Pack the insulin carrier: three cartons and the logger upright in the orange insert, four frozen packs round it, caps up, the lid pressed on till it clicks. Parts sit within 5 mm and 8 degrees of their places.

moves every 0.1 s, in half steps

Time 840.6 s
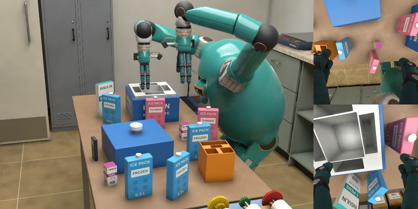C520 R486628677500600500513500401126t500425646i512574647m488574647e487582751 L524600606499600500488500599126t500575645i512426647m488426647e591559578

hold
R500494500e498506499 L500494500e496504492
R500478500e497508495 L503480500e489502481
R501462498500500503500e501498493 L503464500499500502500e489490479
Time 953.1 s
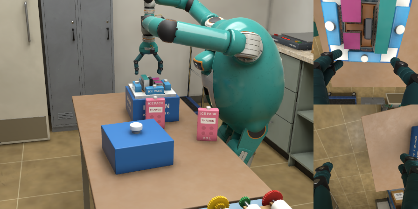C520 R490602790500600500512500401126t500425646i512574647m488574647e550558832 L490624706498600500403498478096t500558645i512445647m488445647e512563634

L492478403498498499500i500499500
L492498393500496497500
L492506393
L494510394500498500500
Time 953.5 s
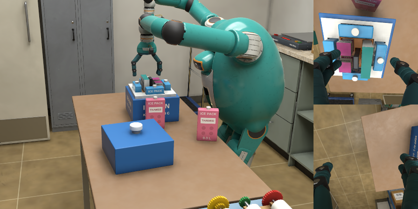C520 R490602789500600500512500401126t500425646i512574647m488574647e550558832 L488622684499600500403499476096t500557645i512444647m488444647e517563614

L494512394500496500500
L492512393
L491510394498498499500
L491510394498496499500e549498434
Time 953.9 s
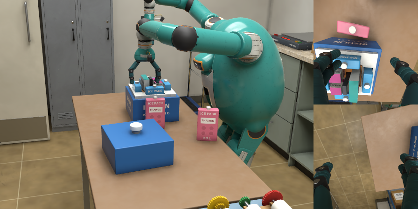C520 R490602789500600500512500401126t500425646i512574647m488574647e550558832 L486624660499600500404499474096t500557645i512444647m488444647e526565596

L491510394
L493510395500496500500
L494514394
L491510394500498500500
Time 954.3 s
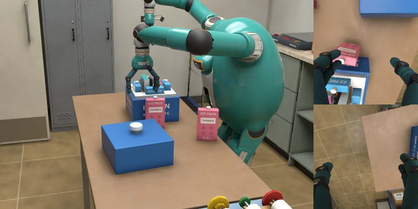C520 R490602789500600500512500401126t500425646i512574647m488574647e550557832 L485627637500600500404500471096t500557645i512444647m488444647e538565583

L491510394500496500500
L493510395
L492510393
L492510393500496500500
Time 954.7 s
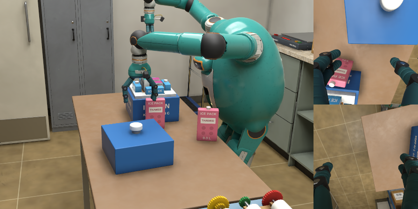C520 R490602789500600500512500401126t500425646i512574647m488574647e550557832 L483629613500600500405500470096t500557645i512444647m488444647e548567575

L491512394
L490514396497496500500e524500486
L492518403e519500489
L494528427500498500500
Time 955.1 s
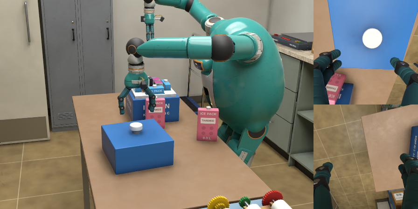C520 R490602789500600500512500401126t500425646i512574647m488574647e550558832 L481632590500600500406500467096t500557645i512444647m488444647e554567571

L496534454
L499524479
L499510494
hold
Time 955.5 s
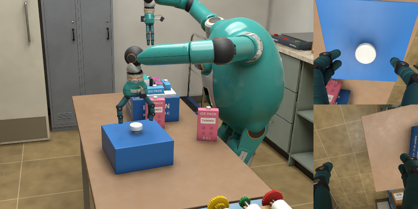C520 R490602789500600500512500401126t500425646i512574647m488574647e550557832 L481637584501600500406501467096t500557645i512444647m488444647e554570571

L500502500
hold
hold
L503514500499500502500t500495500i500504500m500504500
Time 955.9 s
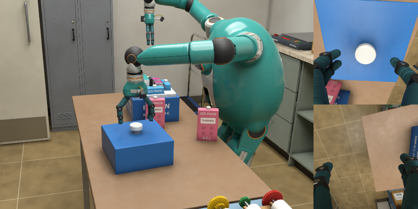C520 R490602789500600500512500401126t500425646i512574647m488574647e550557832 L481638584500600500406500467096t500557645i512444647m488444647e554570571

L504526498t500487500i500512500m500511500
L504530498t500488500m500511500
L501526498i500512500m500511500
L500516500t500496500i500512500m500512500
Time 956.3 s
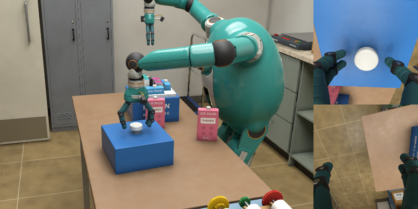C520 R490602789500600500512500401126t500425646i512574647m488574647e550558832 L481643583500600499406500467074t500546645i512455647m488454647e554572570

Lt500497500i500512500m500512500
Lt500495500i500512500m500512500
Lt500493500i500512500m500512500
Lt500489500i500505500m500510500
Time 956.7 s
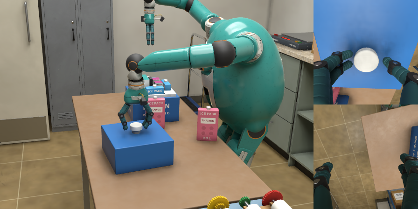C520 R490602789500600500512500401126t500425646i512574647m488574647e550557832 L481644583500600500406500467058t500542645i512467647m488466647e554572570

Lt500488500i500505500m500506500
Lt500488500i500504500m500504500
Lt500494498i500508498m500507498
Lt500484495i500516495m500516495
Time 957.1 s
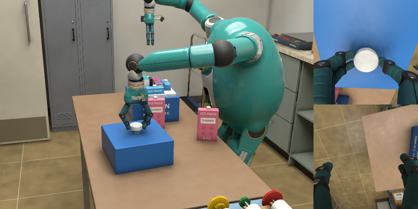C520 R490602789500600500512500401126t500425646i512574647m488574647e550557832 L481644583500600500406500467041t500531646i512473647m488473647e554572570

Lt500473489i500524491m500526491
Lt500471489
Lt500470488i500525492m500526491
Li500524492
Lt500471489i500523492m500525491
Lt500472490i500522493m500524492
Lt500473490i500521493m500523492
Lt500474491
L497498500t500475491m500522492
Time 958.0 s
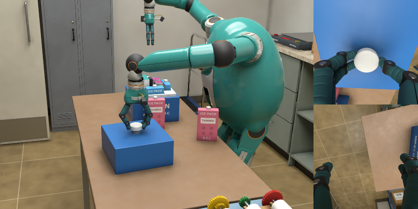C520 R490602789500600500512500401126t500425646i512574647m488574647e550557832 L481644583500600500406500466037t500530645i512476646m488475646e554572570

Li500520494m500522493
Lt500477493i500518495m500520494
Lt500483496i500514497m500516496
Li500514496
L500482500t500478493i500518494m500519494
L500458500t500476492i500518494m500520493
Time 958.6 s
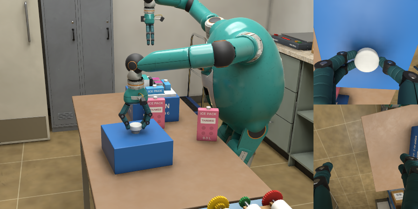C520 R490602789500600500512500401126t500425646i512574647m488574647e550558832 L481643583500600500406500467038t500531645i512476647m488476647e554572570

L502428501t500473490i500521493m500522492
L502406501
L502396501t500470489i500523492m500525491
L502394504t500467486i500526490m500527489
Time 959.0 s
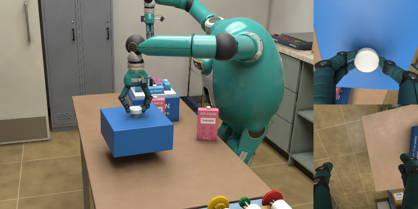C520 R490602789499600500512500401126t500425646i512574647m488574647e550557832 L481624583500600499406499466037t500531645i512477647m488476647e556565571

L504398518500502500500t500465485i500527489m500529488
L505406539e496466512
L509422563500502500500t500466486e492468514
L510438581e485474516
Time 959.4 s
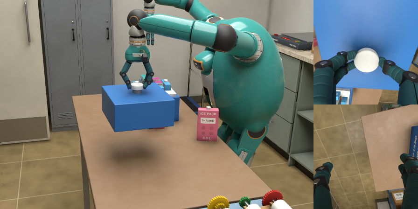C520 R490602789500600500512500401126t500425646i512574647m488574647e550557832 L482604591499600500405499467037t500530645i512477646m488476647e555558573

L511456593501502498500e478480518
L511470600501504498500e474484520
L512478601498504499500e472486523
L512478601498504499500e469486527
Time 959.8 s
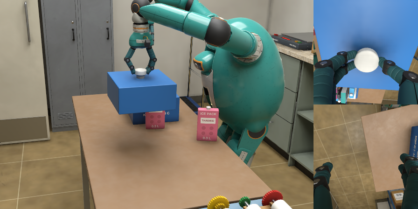C520 R490602789500600500512500401126t500425646i512574647m488574647e550557832 L485597613500600499405499469037t500530645i512477646m488476647e549555577

L511478603e465484531
L511484603501502498500
L511480603500504500500
L512480601
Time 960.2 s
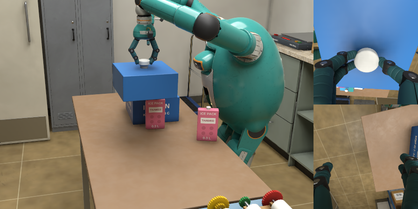C520 R490602789500600500512500401126t500425646i512574647m488574647e550557832 L487593635500600499404500472037t500530645i512477646m488476647e541551585

L514480602503504500500
L513478604503504500500
L511478603
L511480600500502500500
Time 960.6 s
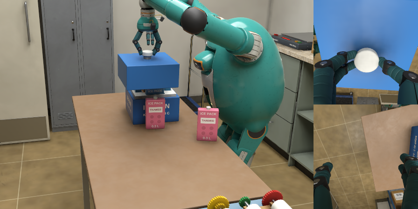C520 R490602789500600500512500401126t500425646i512574647m488574647e550557832 L490589658500600500404500474037t500530645i512477646m488476647e531548598

L512482601500504500500e466474573
L511484603500504500500
L512494601
L512514598501502498500
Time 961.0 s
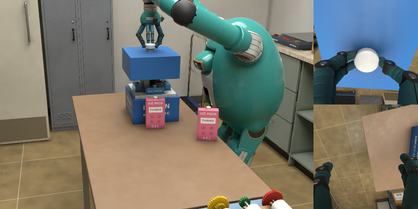C520 R490602789500600500512500401126t500425646i512574647m488574647e550557832 L493587681500600499403500476037t500530645i512477646m488476647e524543614

L508542580
L504570554502502501500
L503580528
L500570510
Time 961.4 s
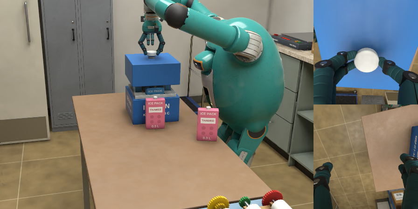C520 R490602790500600500512500401126t500425646i512574647m488574647e550558832 L494598693500600500403500477037t500530645i512477646m488476647e519549623

L500546500500500500500
L501524498
hold
hold
